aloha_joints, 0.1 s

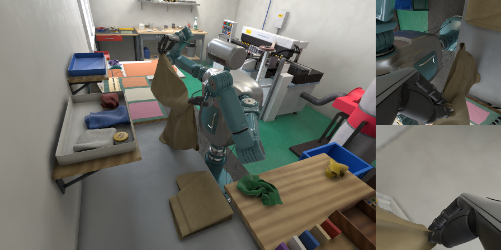R joints 108 61 -31 132 80 -85 46, 389 -204 579, 63 24 -74, 67 32 67, 0, tips 14 38 125, 21 49 125, 5 52 126. L joints 87 57 -29 120 133 -96 -127, 347 171 454, 50 -76 -42, 75 14 64, 0, tips 16 -35 125, 21 -50 126, 5 -47 126. Torso joints 307. Base. Camera 678 831 860, -35 -73 -59, -92 38 7
[1.523, 0.995, -0.503, 2.094, 2.321, -1.667, -2.217, 0.00, 0.016, -0.035, 0.125, 0.021, -0.050, 0.126, 0.005, -0.047, 0.126, 1.880, 1.070, -0.540, 2.307, 1.388, -1.487, 0.810, 0.00, 0.014, 0.038, 0.125, 0.021, 0.049, 0.125, 0.005, 0.052, 0.126, 0.307, 0.000, 0.000, 0.000]

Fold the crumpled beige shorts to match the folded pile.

[1.457, 1.019, -0.494, 2.122, 2.297, -1.646, -2.256, 0.00, 0.019, -0.071, 0.108, 0.018, -0.026, 0.114, 0.005, -0.035, 0.119, 1.802, 1.076, -0.566, 2.311, 1.327, -1.433, 0.789, 0.00, 0.019, 0.074, 0.107, 0.018, 0.027, 0.113, 0.005, 0.040, 0.119, 0.307, 0.000, 0.000, 0.000]
